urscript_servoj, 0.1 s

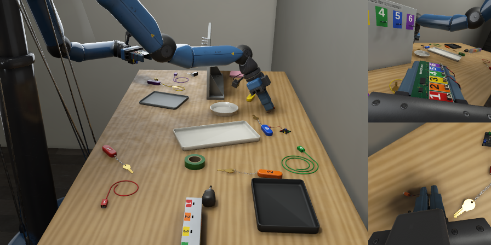R joints 22 31 55 -24 -65 51, 619 -527 31, 20 -48 -86, -92 -38 0, 8. L joints 7 9 75 89 -97 84, 479 40 142, 0 -100 0, -100 0 0, 37. Torso joints 705. Base. Camera -595 -1314 617, 63 65 -42, 72 -70 -1
servoj([0.3918, 0.5482, 0.9589, -0.4149, -1.1369, 0.8939]) # right
rq_move(234) # right
servoj([0.1186, 0.1499, 1.3065, 1.5544, -1.6892, 1.4584]) # left
rq_move(156) # left
set_torso([0.705])
set_base([0.000, 0.000, 0.0000])

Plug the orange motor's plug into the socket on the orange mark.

servoj([0.3927, 0.5634, 0.9221, -0.4129, -1.1240, 0.8988]) # right
rq_move(231) # right
rq_move(185) # left
set_base([0.000, 0.000, 0.0002])
